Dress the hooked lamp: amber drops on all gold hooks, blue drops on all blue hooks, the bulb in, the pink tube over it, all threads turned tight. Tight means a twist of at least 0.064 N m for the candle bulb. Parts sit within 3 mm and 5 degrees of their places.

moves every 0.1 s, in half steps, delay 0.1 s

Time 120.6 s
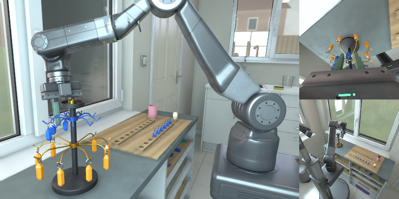C511 R436553406517597481576500565032e510457404

hold
hold
hold
hold
R496478511
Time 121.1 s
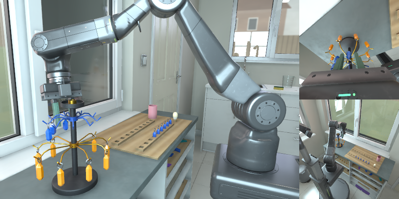C511 R436553405517597481576500565032e510457404

R487456522
R481432533498500500500
R485424544498498500500
R516452564500494500500
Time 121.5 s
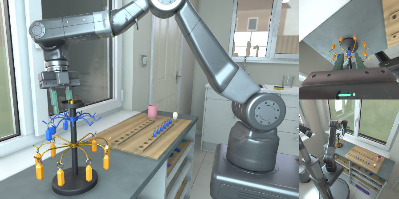C511 R432541412517597480576500565032e510457407

R552490578502490500500
R574514580500488500500
R577522576500486500500
R577528574500486500500
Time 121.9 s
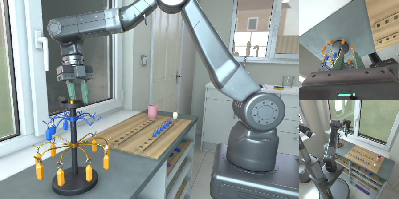C511 R446542429518597482570500571032e518450414

R577532572502488500500
R578532570502488500500
R578532568500486500500
R578534568500486500500
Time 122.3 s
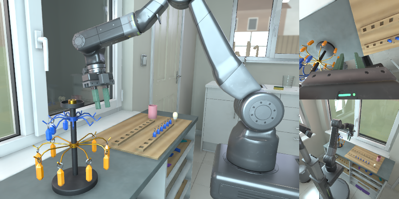C511 R462549444519597484563501578032e524446421

R578536570502488498500
R576534570502488498500
R576534568500488500500
R579536567500488500500
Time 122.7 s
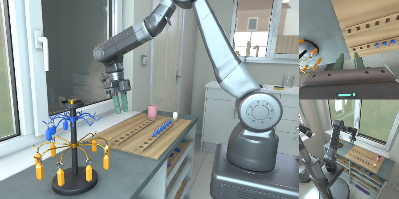C511 R478557460521597486555500583032e529445428

R579536567500488500500
R577538566500486498500
R575540566502486498500
R573544561502488500500
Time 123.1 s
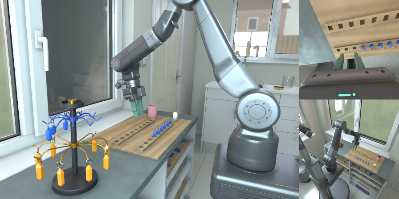C511 R497567476523597488546500589032e531445436

R569544554500490500500
R550544534
R528538514502496498500
R512522502
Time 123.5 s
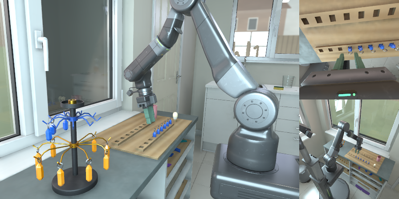C511 R506576482524596489542500591032e531448443

hold
hold
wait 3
R501498496
hold
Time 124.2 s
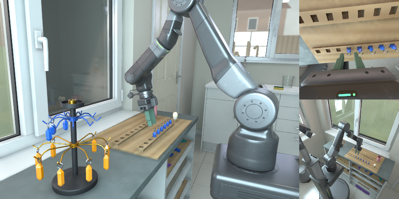C511 R506576483524597489542500591032e531449443

hold
R500500498
hold
R502504498
R509524496
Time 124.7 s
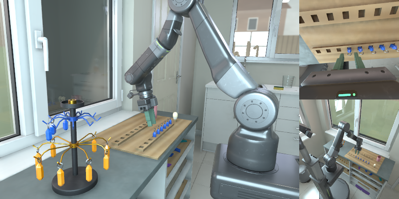C511 R506576482524597489542500591032e530449443

R514546493
R516554493
R513546494500500502468
R509528496
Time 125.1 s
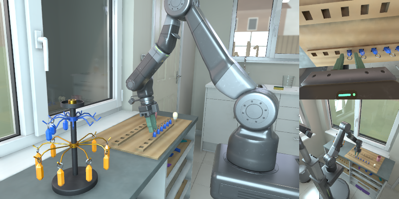C511 R508586481524596489542500591032e526453447

R505510497
hold
R500498498
hold
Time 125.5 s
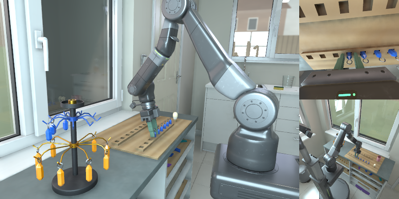C511 R509589481523597489542500591017e526454447

hold
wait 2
R502482498
R500462498500502500500
R492440488500506500500
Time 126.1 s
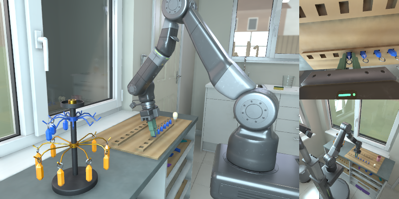C511 R509586481523597489542500591016e528452446

R478426477502512500500
R460428457502522500500
R442440442502530502500
R434452434502534502500
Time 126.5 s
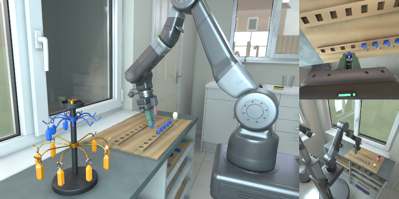C511 R502572474521597488553499585016e533445436

R434456432502536502500
R434458432501536504500
R434460434499536504500
R432462433500536502500
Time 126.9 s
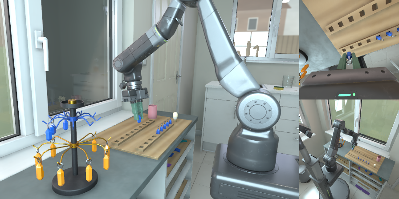C511 R487562460516598484573499568016e533442428

R432462433500536502500
R434462432498536502500
R434464434498536502500
R432466433498536502500
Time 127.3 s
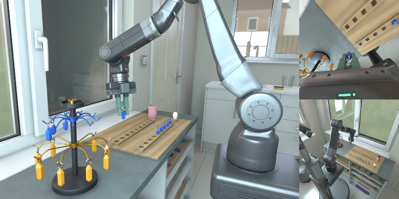C511 R470553444509598480590500543016e532441421

R434466432498536500500
R434466430496536499500
R432468430496536501500
R435474428496534501500
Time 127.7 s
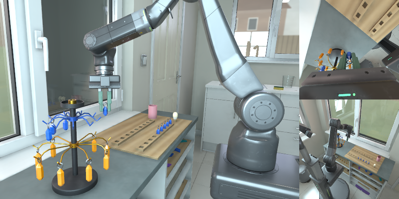C511 R455546428504597476599500517016e529443415

R443482430496532499500
R464500444496522499500
R485512460
R498510481500502502500
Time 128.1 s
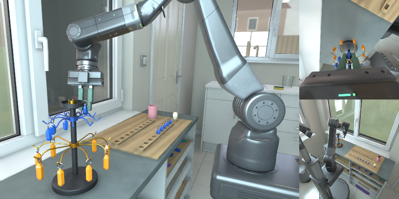C511 R447546417501597474600499501016e526444411

hold
hold
hold
hold
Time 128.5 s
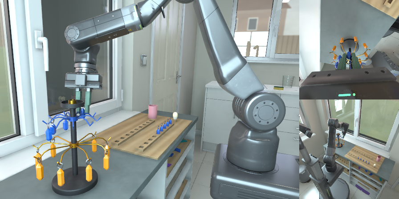C511 R446546415500597474600500501016e526444410

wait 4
R504508493
R505516485
R504518480
R503514484
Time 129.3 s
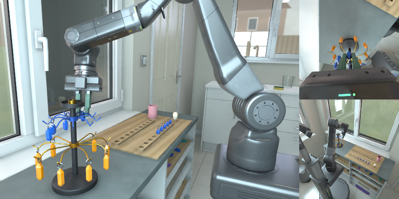C511 R447550412500597474600500501016e525445409

R501514486
R503514486500500500516
R502512488
R502508492
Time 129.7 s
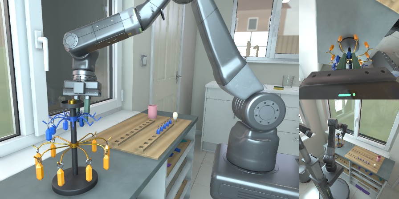C511 R447553410500597474600500501016e524446408

R503504496
hold
R502498500
hold
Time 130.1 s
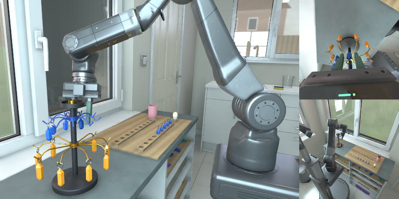C511 R447553409500597474600500501032e523446408

hold
hold
R504494503
R504478511
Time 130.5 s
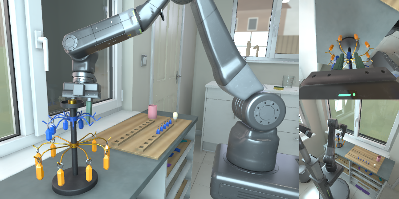C511 R447553409500597474600500501032e524446408

R503456525
R504434540
R512426553502496502500
R535452568505486507500
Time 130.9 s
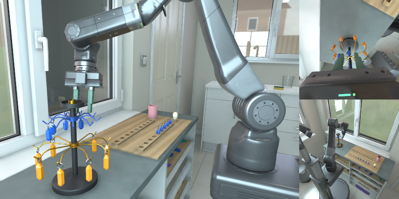C511 R448541417500597475600501502032e529442411

R560488577510476512500
R572512578513472515500
R575524574513470517500
R575530572513468515500
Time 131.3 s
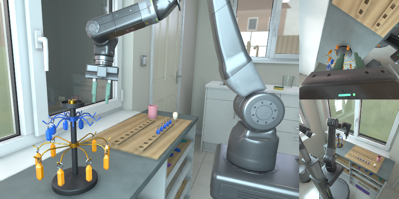C511 R462542434493598482597511522032e540437415

R576532570516468513500
R576532570518470514500
R576534568518470514500
R576534568516468511500
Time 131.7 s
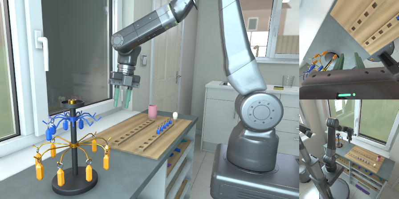C511 R478549449486599491588517545032e549433418

R576536568516468509500
R574536568518470510500
R574536568520470510500
R574536568521468508500
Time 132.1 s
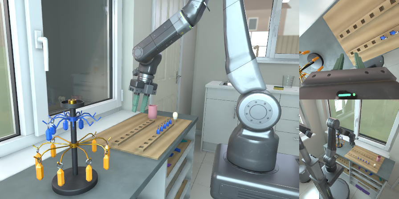C511 R496558466478598501571515569032e554432422

R574536568521468508500
R574538568521470506500
R572542569521470506500
R566546566520472504500
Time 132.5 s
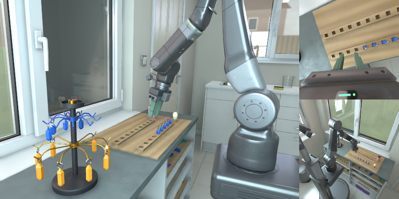C511 R510566479473596508555508583032e556433430

R559546563520474504500
R536544544514482503500
R516538524508490502500
R502524509
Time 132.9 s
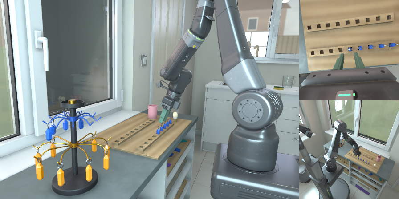C511 R518576489469594514542501591032e553437441

hold
hold
hold
hold
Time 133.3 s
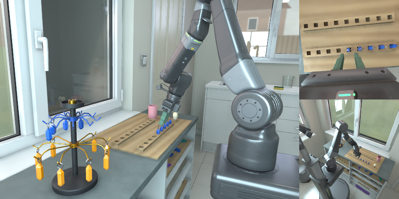C511 R518577490469594514542500591032e552438442

hold
R499498496
R497498495
hold
R500500498
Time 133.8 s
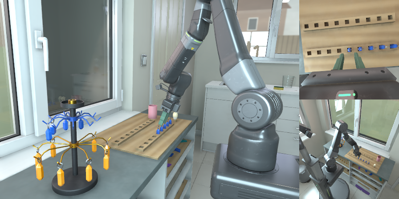C511 R517577489469594514542500591032e552438442

hold
R500504498
R493524503
R484546507
R482552509
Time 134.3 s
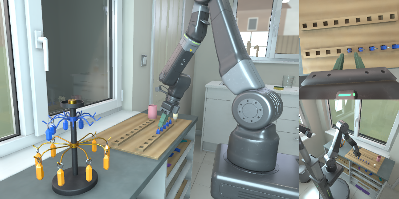C511 R516582490469594514542501591032e548441446

R485546505500500500468
R491528502
R496510501
R500500500502500500500
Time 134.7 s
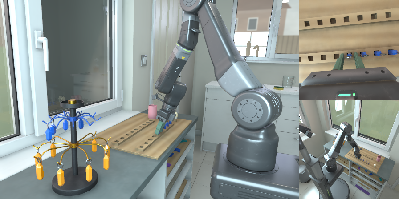C511 R513589491469594514542501591017e542446451

hold
hold
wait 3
R502480498
R501460496500498500500
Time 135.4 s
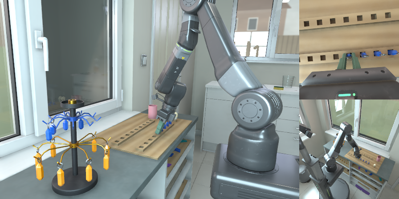C511 R513589491469594514542500591016e543445450

R493438484500494498500
R482426468501486496500
R468430447501476496500
R459444431499468496500
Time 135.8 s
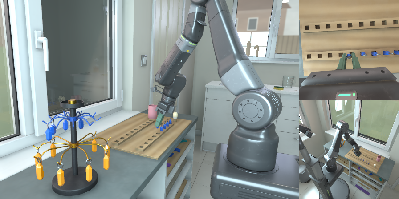C511 R509573485470595512532499595016e550437437

R454456424499464494500
R452460423499464496500
R452462423499464496500
R454464426496462497500
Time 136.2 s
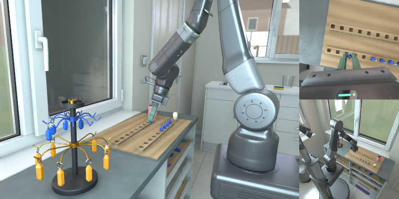C511 R500565471471596504509498600016e553433426

R454466426496462497500
R454468426498464500500
R454468424498464500500
R452468425498464502500
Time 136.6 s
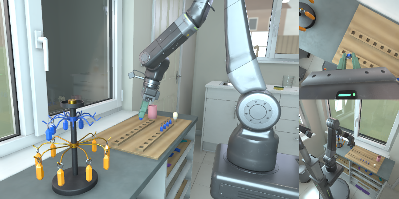C511 R490558454473596496482499598016e555432419

R452468425498462502500
R454468426498462502500
R454470424495464503500
R452470423495464503500
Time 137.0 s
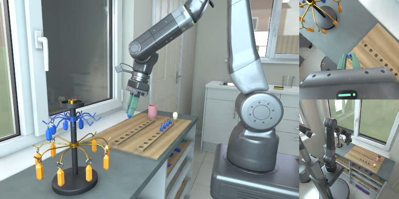C511 R480551438475596487455500589016e555431414

R452470423497464504500
R450472423497464505500
R450478421495466505500
R452486425495468505500
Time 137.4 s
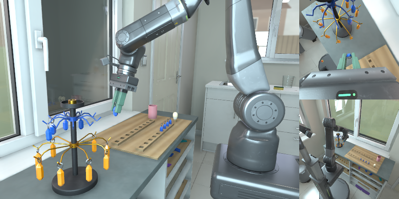C511 R469545421477595478432501574016e551432410

R461500441497478505500
R475514462499490504500
R489512484
hold
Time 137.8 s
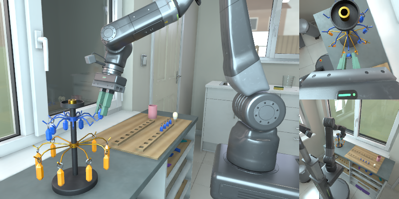C511 R461546410478594474423500564016e546434408

R502498500
hold
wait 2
R504498503
hold
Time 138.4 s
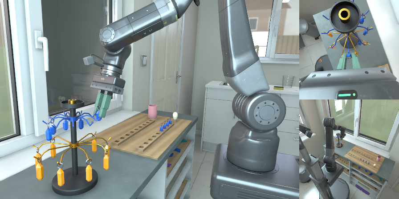C511 R461547410478594474423500564016e546434408

hold
hold
R497508495
R492518488
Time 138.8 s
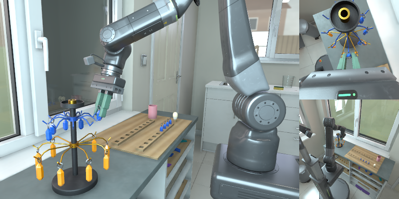C511 R461548409478594474423500564016e545434408

R491520486
R490516488
R492514488
R492514488500500500516
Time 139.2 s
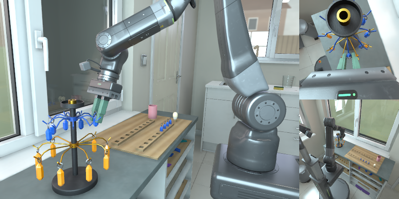C511 R458552406478594474423500564016e541436407

R496512491
R497510495
R500506498
hold
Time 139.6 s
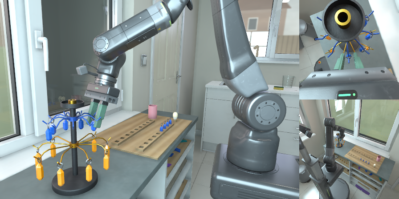C511 R457554405478594474423500564032e539437406

hold
hold
hold
R502498500
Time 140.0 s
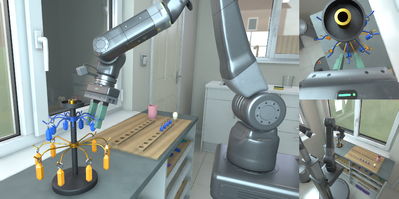C511 R457554405478594474423500564032e539437406

hold
hold
R504494503
R510478510
R518456520
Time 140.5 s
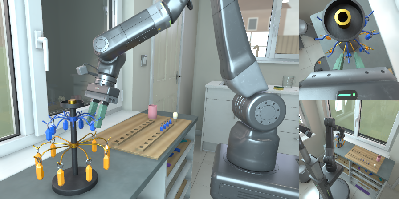C511 R458552406478594474423500564032e541436407

R530434532
R540424547500506500500
R552452565501518496500
R561488581501528494500
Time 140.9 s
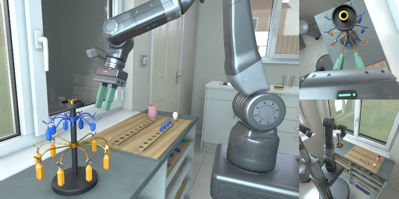C511 R466539416477594475427500569032e553431409

R564514588503534495500
R566524590503538495500
R564530588503538495500
R562532588505538497500
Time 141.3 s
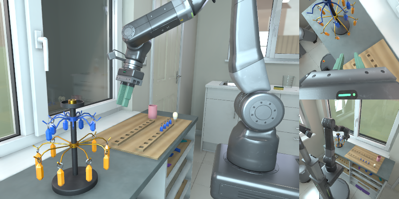C511 R480544436476595483448502586032e560430413

R563534586505538497500
R563534586502538498500
R563536586502538498500
R563536586504538499500
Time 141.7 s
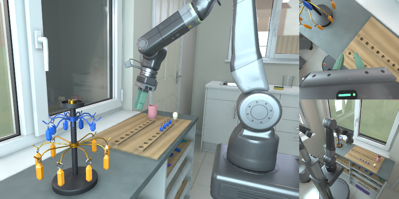C511 R495552457473596493478501598032e561430418

R561538585504538501500
R561538585502538500500
R560538587502540502500
R561538585504540503500
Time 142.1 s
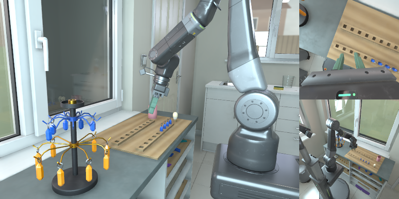C511 R508560475471596502507500600032e560431426

R561540585503538505500
R559542585501538504500
R555544584501536504500
R548546579501532504500
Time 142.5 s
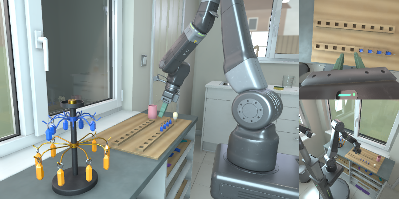C511 R519568492469595510531500595032e558435438

R528546554501522504500
R511540529502512502500
R500522510502506500500
R500506502
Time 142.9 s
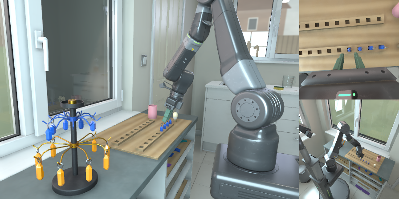C511 R522577500469594514542501591032e554440448

hold
hold
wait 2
R499498496
hold
